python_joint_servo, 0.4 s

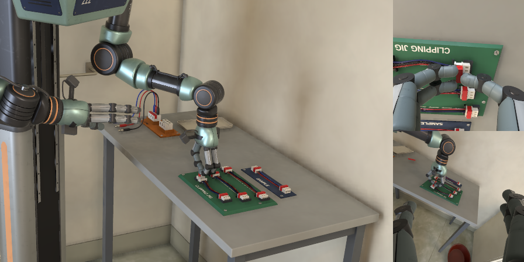R joints -59 43 131 -62 30 136, 246 -134 279, 47 83 -29, 84 -32 45, 126, tips 0 -75 146, 12 74 147, -12 74 147. L joints -15 -4 101 -4 -85 -37, 325 215 36, 0 0 -100, -81 58 0, 3, tips 0 11 130, 12 -9 131, -12 -9 131. Torso joints 874. Base. Camera 930 -1233 736, -38 86 -34, 90 42 6
right.servo_j([-1.022, 0.743, 2.295, -1.083, 0.524, 2.370])
right.gripper.move(0.126)
right.move_thumb(0.000, -0.075, 0.146)
right.move_index(0.012, 0.074, 0.147)
right.move_middle(-0.012, 0.074, 0.147)
left.servo_j([-0.270, -0.075, 1.758, -0.071, -1.489, -0.638])
left.gripper.move(0.003)
left.move_thumb(0.000, 0.011, 0.130)
left.move_index(0.012, -0.009, 0.131)
left.move_middle(-0.012, -0.009, 0.131)
torso.move(0.874)
base.move(0.000, 0.000, 0.000)

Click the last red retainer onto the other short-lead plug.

left.servo_j([-0.270, -0.072, 1.752, -0.068, -1.484, -0.637])
left.gripper.move(0.000)
left.move_thumb(0.000, 0.002, 0.124)
left.move_index(0.012, -0.001, 0.127)
left.move_middle(-0.012, -0.002, 0.127)
